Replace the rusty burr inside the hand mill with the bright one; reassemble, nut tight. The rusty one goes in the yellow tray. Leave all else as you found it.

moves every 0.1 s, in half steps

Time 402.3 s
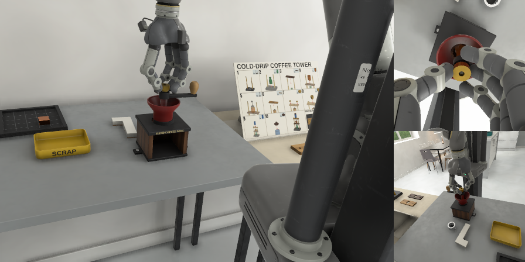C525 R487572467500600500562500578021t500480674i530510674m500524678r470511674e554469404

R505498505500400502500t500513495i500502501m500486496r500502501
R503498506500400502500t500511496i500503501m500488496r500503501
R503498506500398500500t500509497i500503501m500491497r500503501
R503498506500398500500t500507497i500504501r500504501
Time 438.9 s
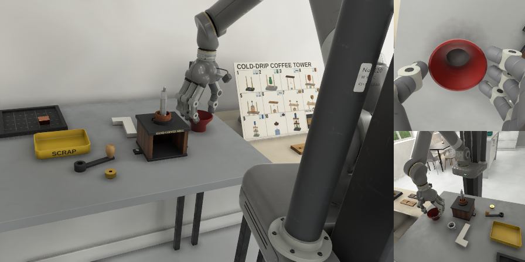C525 R515604509498600499429498430091t500440676i530545678m500554678r470545678e564485439

R492414491500504500500t500494500i500516500m500508500
R486398480500508500500t500498500r500512500
R478392467500512498500t500502500
R468396455500516498500i500502500
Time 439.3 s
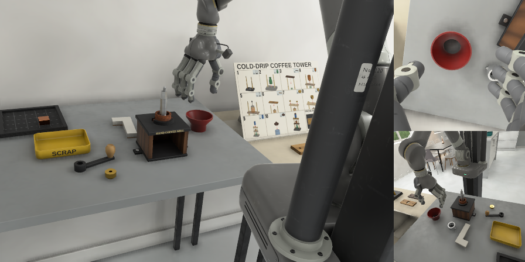C525 R512583505498600499425498434103t500435676i530560678m500561678r470561678e565478429

R462404444500518498500
R456416432500520498500
R448428424500520498500
R441444415498520498500
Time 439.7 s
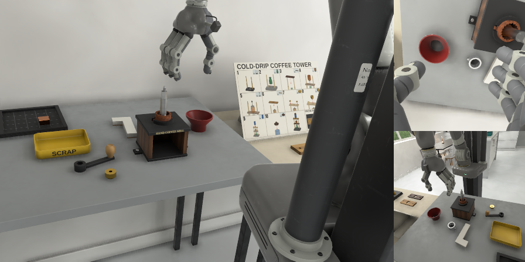C525 R502564490499600500416500446102t500436676i530561678m500561678r470561678e564471416

R440460409498518498500
R440492411500512498500
R445524418500510498500
R465554447
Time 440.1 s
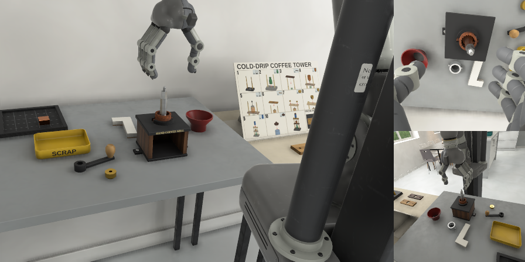C525 R489562471501600501410501455102t500436676i530561678m500561678r470561678e561469408

R486574478498502500500
R497578496
R500572500
R500552500500500502500
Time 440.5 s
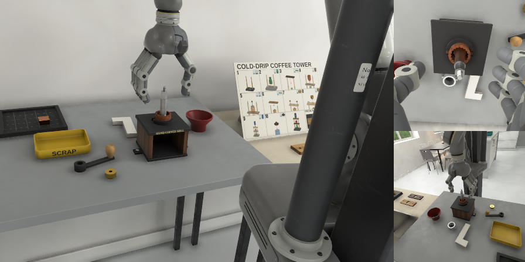C525 R487578468501600500410501456102t500436676i530561678m500562678r470561678e558471412

R502532500
R502512500
hold
R500500500
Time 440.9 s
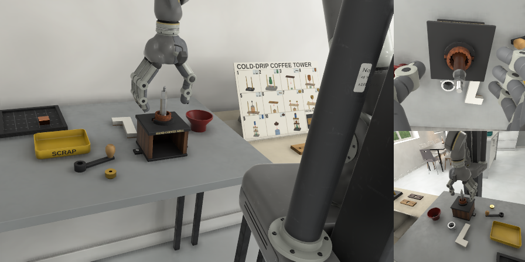C525 R487582468500600500410500456102t500436676i530561678m500562678r470561678e558471413

hold
Rt500505500i500496500m500496500r500496500
R500504500t500513500i500488500m500489500r500489500
R500512500t500512500m500488500r500489500
R500524500i500488500m500488500r500488500
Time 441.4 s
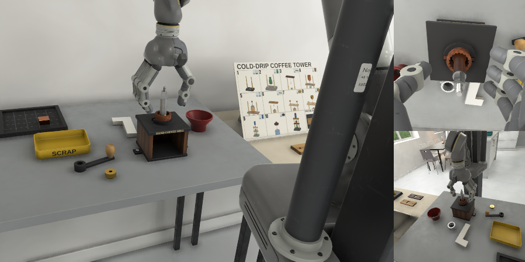C525 R487584468500600500410500456081t500447676i530551678m500551678r470551678e557472414

R500532500500502500500t500505500i500488500m500488500r500488500
R502534500t500505500i500488500m500488500r500488500
R502530500t500511500i500488500m500488500r500488500
R500520500t500512500i500488500m500488500r500488500
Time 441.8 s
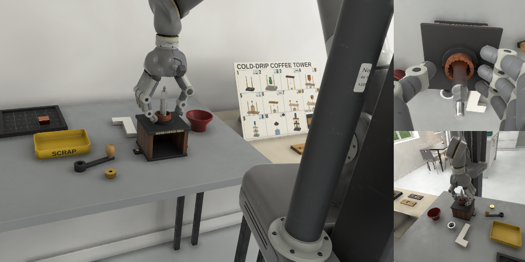C525 R487591468500600500410500457059t500454676i530536678m500537678r470537678e556473416

R500512500t500512500i500488500m500488500r500488500
R500506500t500512500i500494500m500494500r500494500
Rt500505500i500499500m500499500r500499500
Rt500506498i500498499m500496499r500498499
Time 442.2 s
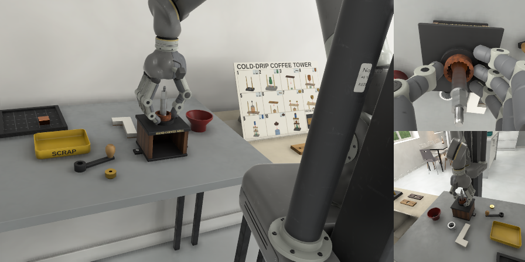C525 R487592468500600500410500457043t500465676i530529678m500531679r470529678e555473417

Rt500515495i500492497m500490497r500492497
Rt500524491i500487496m500484495r500487496
Rt500526490i500487496m500482494r500487496
Rt500521492i500492497m500480494r500492497
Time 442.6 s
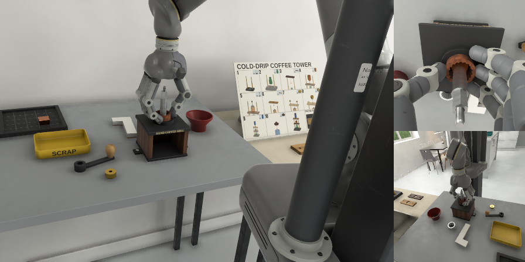C525 R487592468500600500410500457039t500470674i530522676m500532678r470522676e556473417

Rt500518495i500490498m500479495r500491498
R500494500t500516495i500491498m500480495r500492498
R500486500i500492498
R502472500
R502454500t500518495i500492498r500492498
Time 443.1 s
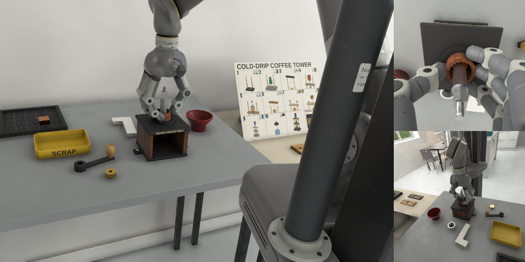C525 R487589468500600500410500457039t500470674i530516675m500532679r470516675e556473416

R500432500t500515496m500478494
R498412502t500510498i500501501m500483496r500502501
R500410500t500507499i500502501m500484497
R500420500t500506499i500503501r500504502
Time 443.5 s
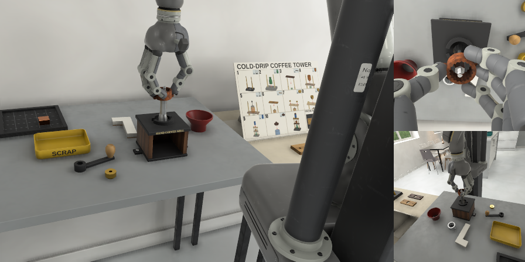C525 R487572468500600500410500457040t500470675i530515675m500533680r470516675e560470410

R500444500t500505499i500503501m500485496
R500466500t500504499i500504501m500487496r500503501
R500484500t500502499i500504501m500488497r500503501
Rm500490498r500503501
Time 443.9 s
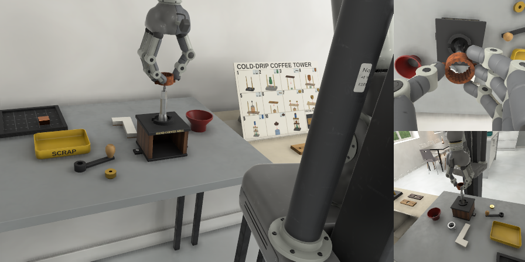C525 R487564468500600500410500457041t500467676i530519677m500531679r470519677e561469408

Rt500504499m500489497
Rt500508498i500499500m500488497r500499500
R500498500t500512497i500497499m500487496r500497499
R492490499
R477486498m500486496
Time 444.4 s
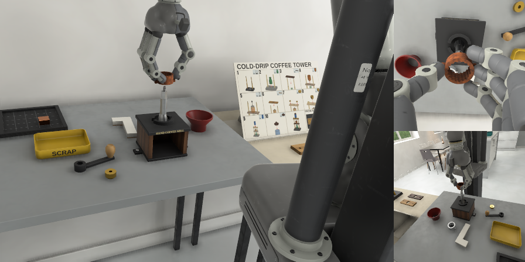C525 R487563468500600500410500457040t500468676i530518676m500531679r470518677e561469408

R448498493t500510498m500487497
R419518487t500508498i500500501r500501500
R398536487500500502500t500507499i500501501m500487497
R392546486t500506499m500488497
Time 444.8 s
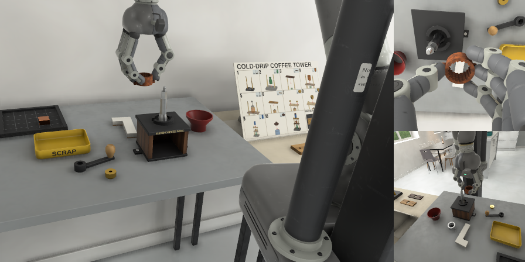C525 R470566466500600500410500457040t500468676i530518677m500531679r470519677e552474415

R394552484t500505499i500502500r500502500
R394556484498500502500t500505499m500489497r500502501
R396558485499500504500t500504499
R396560487
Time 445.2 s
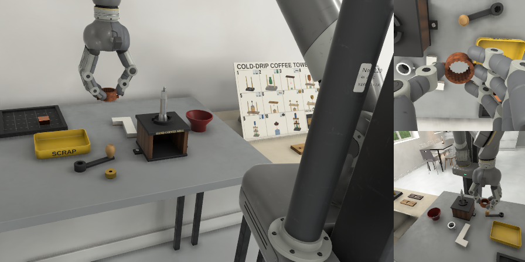C525 R450577463500600499409499457040t500467676i530520677m500531679r470520677e535486423

R398560485501500504500t500505499m500488497
R402558486t500507498r500499499
R415552488501500504500t500508498i500499500
R429542490
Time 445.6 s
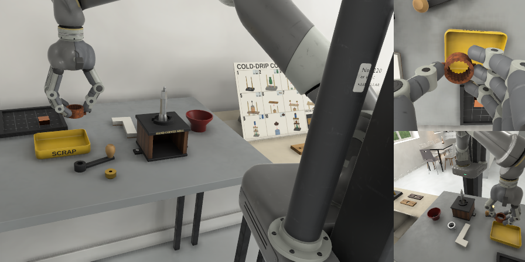C525 R426591459499600498409498458040t500467676i530520677m500530679r470520677e517502425

R452528494m500488497r500499500
R471516499t500508498
R488506500
hold
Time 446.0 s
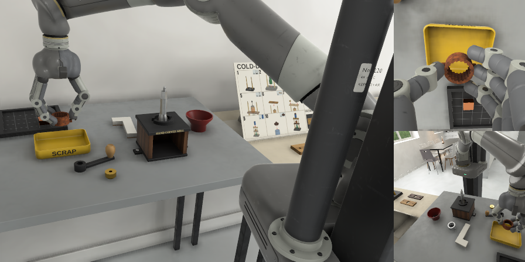C525 R419596459498600498409498458040t500467676i530519677m500530679r470519677e511510425

hold
hold
Rt500507498r500501500
R502500500
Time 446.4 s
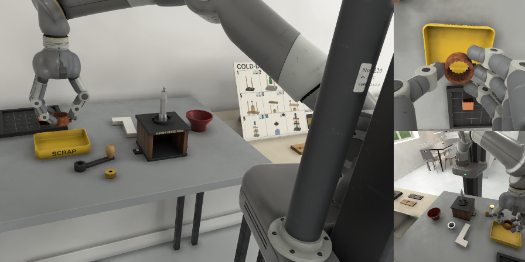C525 R419596458497600499409497458040t500467676i530519677m500530679r470519677e511509425

R502512500
R500526500
R498546500
R500558500t500509498m500487497r500499500
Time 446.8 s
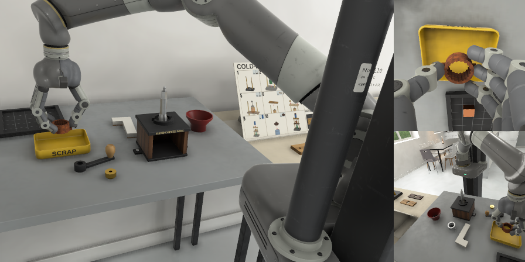C525 R418603458498600499409497458040t500467676i530519677m500530679r470520677e511511426

R502558500
R502546500
R500534500502500500500t500508498
R500526500
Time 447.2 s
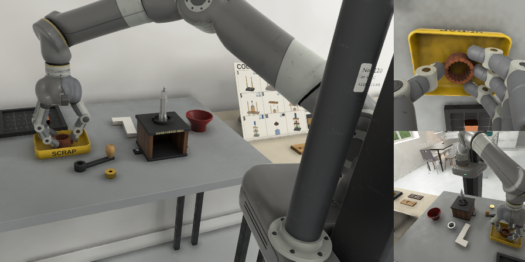C525 R419613458498600499409498458040t500467676i530519677m500530679r470519677e509515427

R500512500t500507498m500488496r500501500
Rt500506499m500488497
Ri500501500
hold
Rt500505499m500491498
Rt500502499i500499500m500497499
Rt500499500i500501500m500501500r500501500
Rt500498500i500502500m500502500r500502500
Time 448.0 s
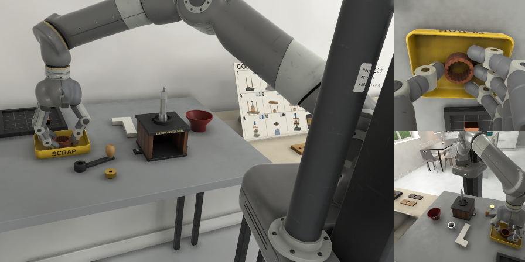C525 R419614458498600499409498458043t500465676i530520677m500531679r470520677e509515427

R500496500t500497500i500504500m500503500r500504500
R500486500t500496500i500505500m500504500r500505500
R502472502500504500500t500489500i500518501m500510499r500517501
R516452509500514500500t500482500i500525501m500516499r500525501
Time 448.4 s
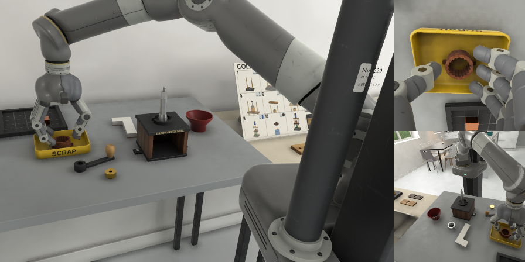C525 R419610459498600499408498460057t500458676i530532678m500539679r470532677e509514427

R532436523498528500500t500476500i500529501m500522499r500529501
R553430538498544500500t500484499i500520500m500516499
R569436549500560500500t500492500i500511500r500511500
R574448550500570498500t500498500
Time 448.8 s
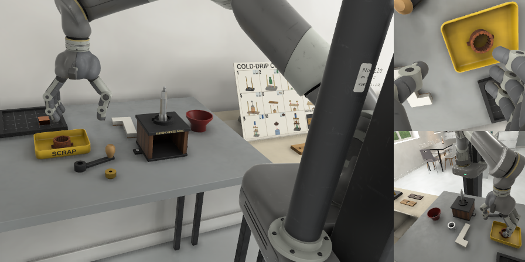C525 R431596468497600500400497497093t500440676i530556678m500557678r470556678e518502427

R569458547498576498500i500502500m500501500r500502500
R563470546500578500500
R560474541500578500500
R555478537500578500500
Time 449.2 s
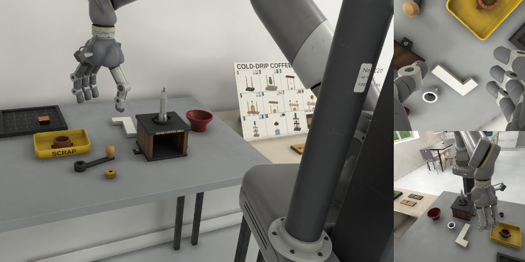C525 R445589477497600501416497554094t500440676i530557678m500558678r470557678e527493425

R553482538500578500500
R553486538500578498500
R553488538500578498500
R555492539500578500500
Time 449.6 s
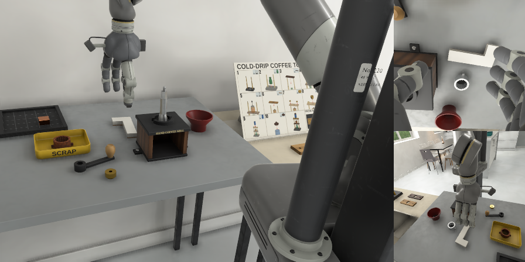C525 R455586485498600502454497589094t500440676i530557678m500558678r470557678e531489424

R560498541500578500500
R565506546500578500500
R565518548500576500500
R567542547500572498500
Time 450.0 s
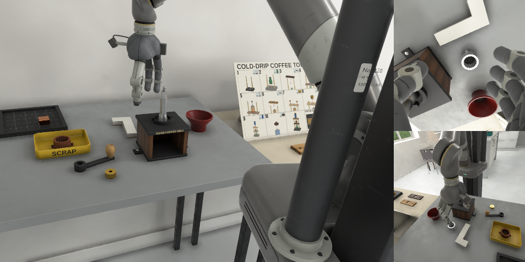C525 R471588496500600503519497598094t500440676i530557678m500558678r470557678e534487424

R562560544502566498500
R542568531502550500500
R521562517502534500500
R509548505500522500500
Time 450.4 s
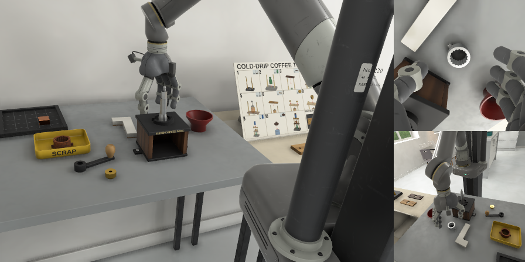C525 R479603501502600503552497585094t500440676i530557678m500558678r470557678e532491428

R502530502500512500500
R502512500
hold
hold
